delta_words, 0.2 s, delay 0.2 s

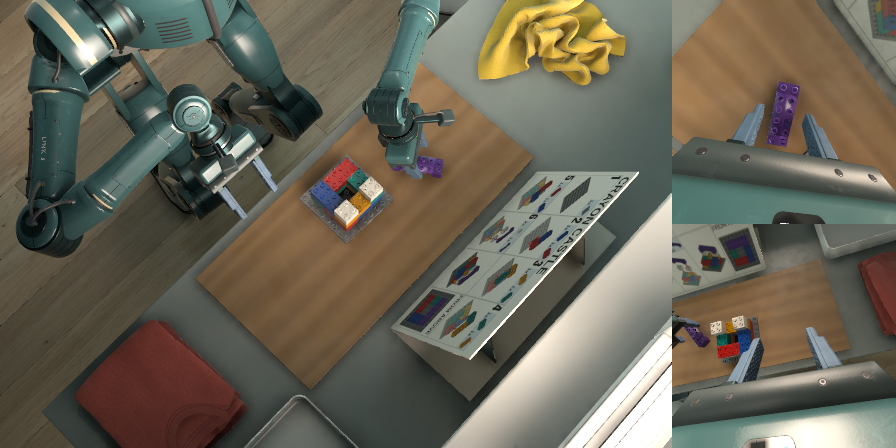R -162 1515 548, 44 78 -44, -71 0 -70, 60. L 128 1658 678, 31 95 -6, -18 0 -98, 54. Base. Camera 1711, -2 95 31, 100 2 0

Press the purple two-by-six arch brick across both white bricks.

R right 0 L down 20 tipaway 0 close 34 B500500500
